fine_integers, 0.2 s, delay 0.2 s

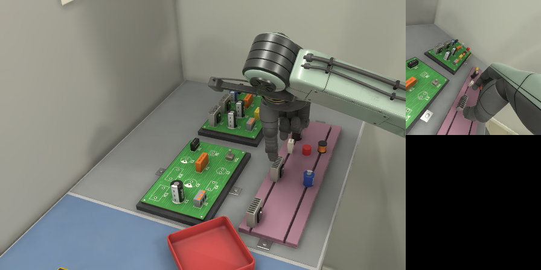R 457 -37 97, 0 0 -100, 6 -100 0, 34, tips 19 20 148, 19 92 150, 8 53 90, -14 49 80. Base. Camera 217 639 603, 43 -71 -56, -87 -48 -7
45656,-3674,9691,-31377,-910,-3,3392,1906,1960,14835,1937,9245,15036,819,5280,8960,-1363,4881,7977,0,0,0

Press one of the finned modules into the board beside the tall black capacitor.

45597,-3600,9162,-31385,-770,11,3384,1911,1962,14837,1913,9216,15032,818,5203,8882,-1361,4881,7987,-4,0,3
